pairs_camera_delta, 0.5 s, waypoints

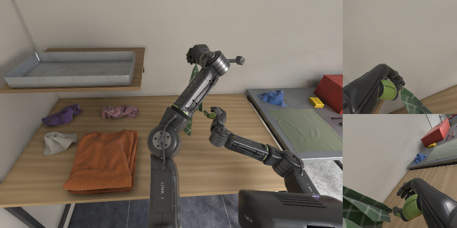R 193 -17 935, -46 -34 82, 88 -30 37, 30, tips 15 25 124, 21 69 125, 4 70 125, -13 70 122, -28 72 109. L 116 -221 791, -14 21 97, 15 97 -19, 0, tips 16 -51 119, 23 -55 125, 4 -57 126, -13 -51 122, -28 -53 109. Base. Camera 777, 1 -76 -65

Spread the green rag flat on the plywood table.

R: position x=-3 y=-4 z=+6 grip=+1 thumb thumb_x=+0 thumb_y=+0 thumb_z=+0 index index_x=+0 index_y=+0 index_z=+1 middle middle_x=+0 middle_y=+0 middle_z=+0 ring ring_x=+0 ring_y=+1 ring_z=+0 little little_x=+0 little_y=+0 little_z=+0 | L: position x=+1 y=+0 z=+0 thumb thumb_x=+3 thumb_y=-15 thumb_z=-8 index index_x=-3 index_y=+15 index_z=-7 middle middle_x=+1 middle_y=+9 middle_z=-4 ring ring_x=+0 ring_y=-1 ring_z=+0 | base forward=+0 left=+0 turn_left=+0.0
